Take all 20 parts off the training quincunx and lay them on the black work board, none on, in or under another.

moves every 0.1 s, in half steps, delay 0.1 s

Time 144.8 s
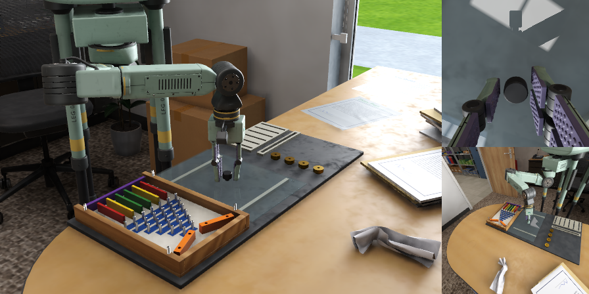C525 R502653554500600500402500518032e413589537

R499458498
R496442477500510500500
R491438441500526500500
R484454405500544500500
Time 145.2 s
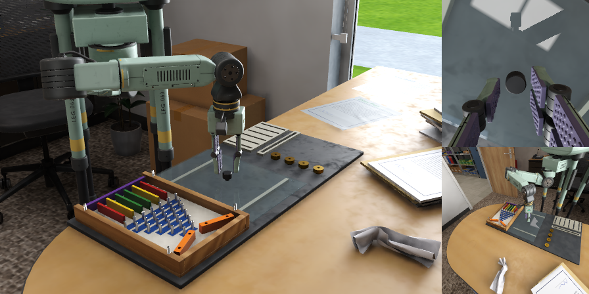C525 R501646552500600500402500521032e412585538

R482478385500558500500
R481494375500566500500e491502501
R481500372500568500500
R482502377500564500500
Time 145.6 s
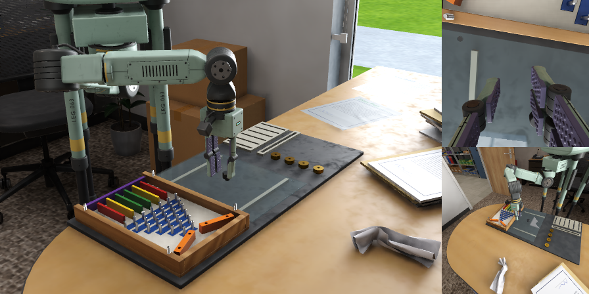C525 R498639529500600500418500557032e408582539

R482504385498556501500
R486508404498540501500
R488516428498520501500
R494516457496508500500
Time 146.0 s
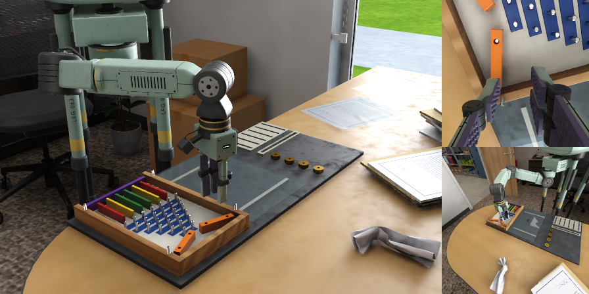C525 R494640504500600501448499585032e411584538

R498510480
R501502497
R501500502500498500500
hold
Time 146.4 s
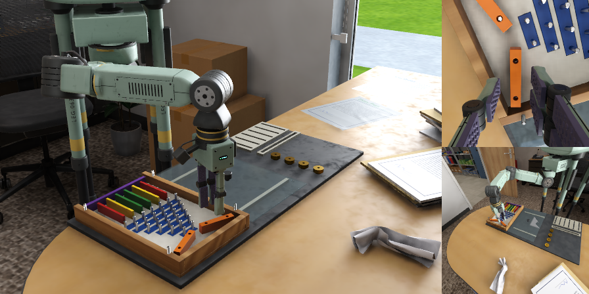C525 R494642498500600500451500587032e412585538

hold
R500518500500500500489
R500536500
R500542500
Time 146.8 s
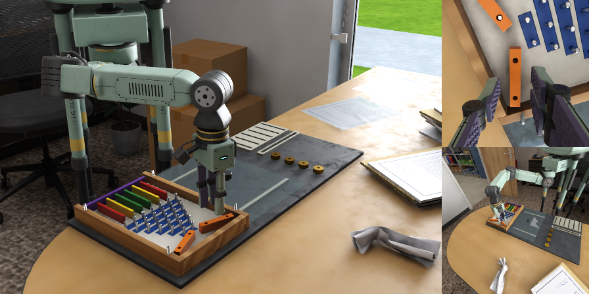C525 R494643498500600500450500587031e412586537

R500538500
R500530500
R500522500
R500510500
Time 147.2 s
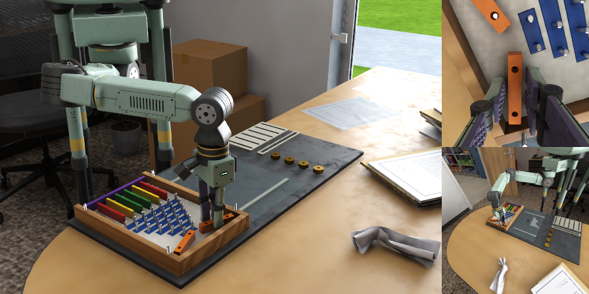C525 R494652498500600500450500587021e412589536

hold
hold
R500500500500500500486
hold
hold
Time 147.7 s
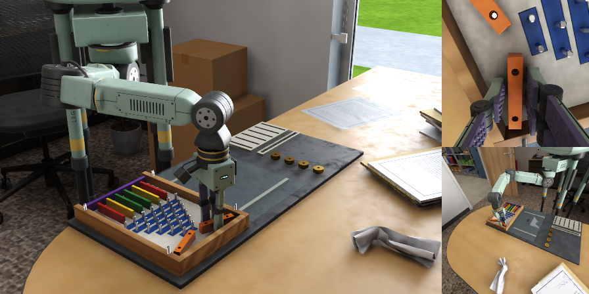C525 R494653498500600500450500587021e412590536

hold
hold
hold
hold
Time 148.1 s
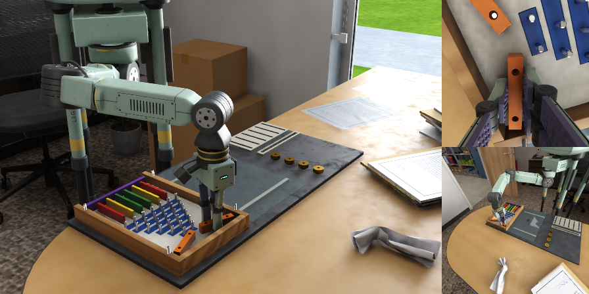C525 R494653498500600500450500587013e412590536

hold
R500496500
R500488500
R500476500
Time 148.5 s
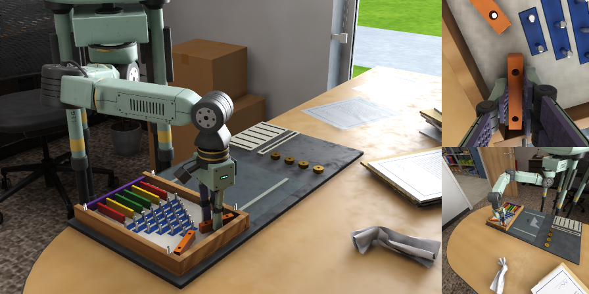C525 R494653498500600500450500587013e412590536

R500464500
R500452500
R500446500
R500454500
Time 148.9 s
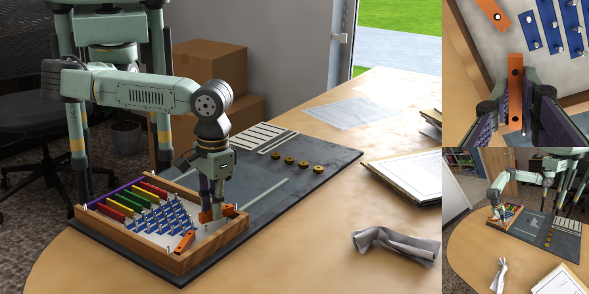C525 R494645498500600500450500587013e412586537

R500478500
hold
hold
hold
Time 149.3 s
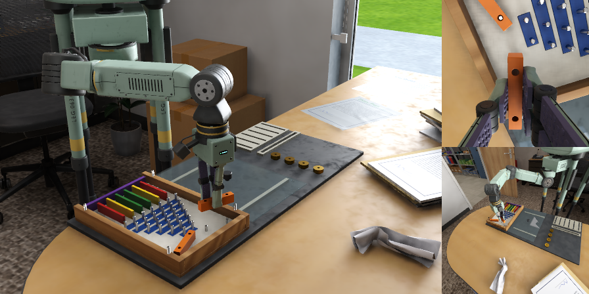C525 R494639498500600500450500587013e413584538

R518494519500494500500
R538488542500488500500
R561488566498474501500
R574494580500460500500e544504496
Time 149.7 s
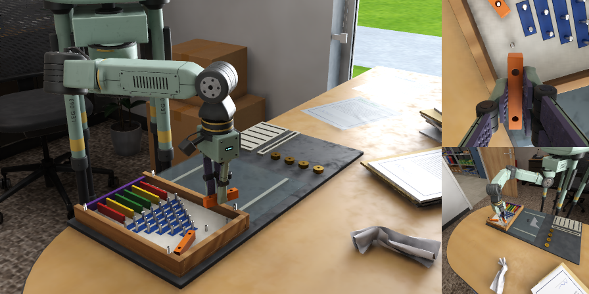C525 R498638503500600500447500585013e415583538

R583500591502448499500
R587502595502442499500
R587500595500442500500
R589498598500440500500
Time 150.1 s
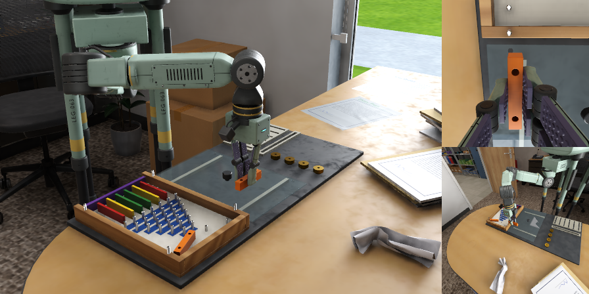C525 R514638521500600500420500561013e426583538

R588498597502440499500
R587500595502440499500
R587500595501440497500
R586500593499442498500
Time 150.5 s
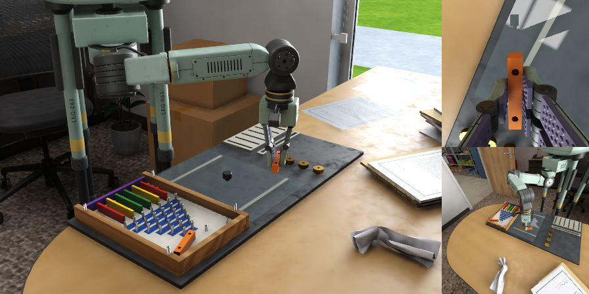C525 R533637543499600500402499519013e444584540

R587500595500442500500
R588502597500440500500
R585500594501442497500
R586498596501442497500
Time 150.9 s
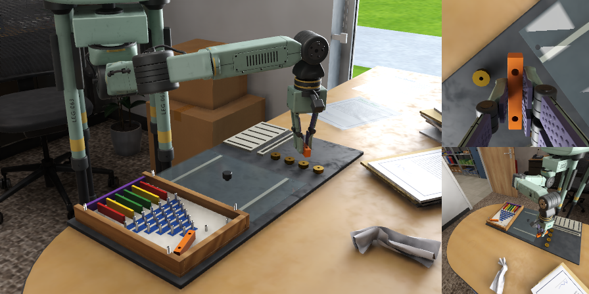C525 R552638564499600500403499475013e464586547

R587500595499442498500
R588502597499444498500
R586502593501454497500
R585506592501466497500
